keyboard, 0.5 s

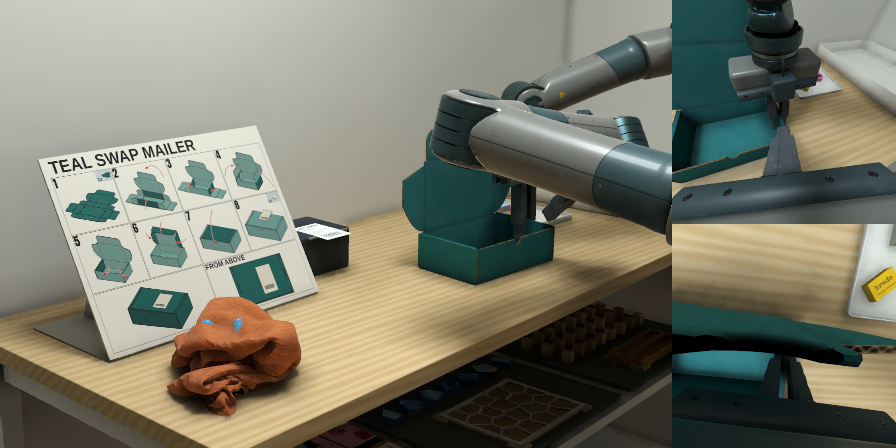R 359 520 1879, 6 100 5, 74 -8 67, 11. L 395 454 1817, -26 63 73, 86 -20 47, 0. Base. Camera 554, 0 26 97, 100 -1 0

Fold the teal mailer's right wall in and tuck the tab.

R> f9 x2 L> f28 w1
